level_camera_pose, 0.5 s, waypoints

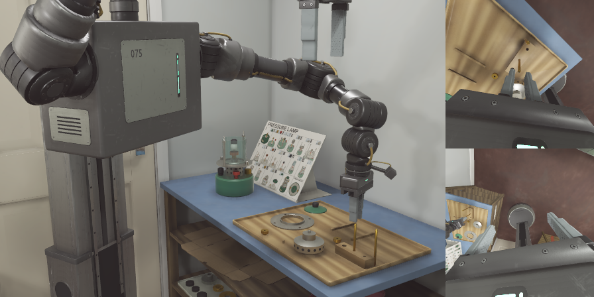R 158 33 785, 0 100 0, -53 0 -85, 110. L 359 503 1281, 0 100 0, -62 0 -79, 21. Base. Camera 639, 0 23 97, 100 2 0
R540508446500600500447500415110 L590626570500600500438500421021 B500500500

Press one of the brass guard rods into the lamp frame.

L590633571499600500439500421021
